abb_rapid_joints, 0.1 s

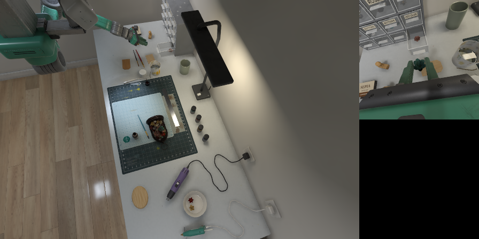R joints -97 97 117 106 131 17 -49, 467 377 147, 76 10 -64, 12 -99 0, 29. Torso joints 193. Base. Camera 459 -709 1163, 14 39 -91, 98 -17 8
MoveAbsJ [-96.8,96.9,117.1,105.7,131.5,17.1,-49.1], vmax, fine, tool0;
g_MoveTo 29.3;
Set_torso [193.5];
Set_base [0.0,0.0,0.0];

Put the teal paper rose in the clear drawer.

MoveAbsJ [-94.5,98.2,118.2,104.0,129.3,16.7,-48.9], vmax, fine, tool0;
g_MoveTo 28.7;
Set_base [0.0,0.1,0.0];
